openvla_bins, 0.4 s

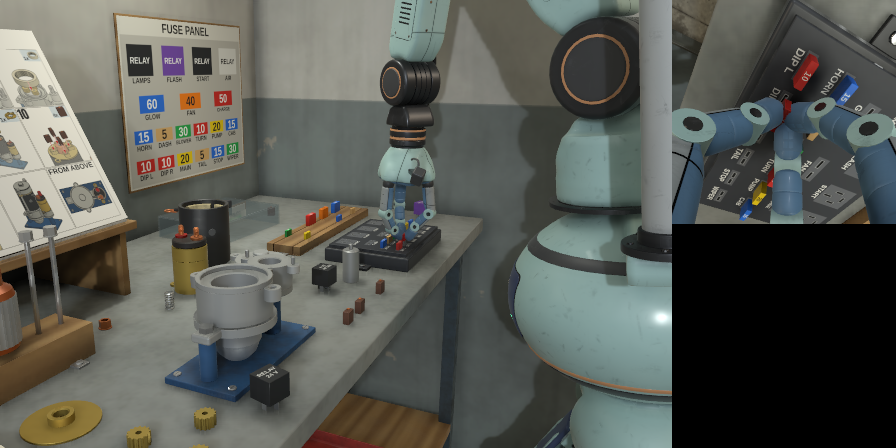R 117 14 1033, -1 96 27, -91 -12 41, 0, tips 0 -9 145, 5 6 144, -5 6 144. Base. Camera 329, 0 -97 -26

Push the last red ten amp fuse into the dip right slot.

128 135 130 128 128 128 80 128 128 128 128 128 128 128 128 128 128 128 128
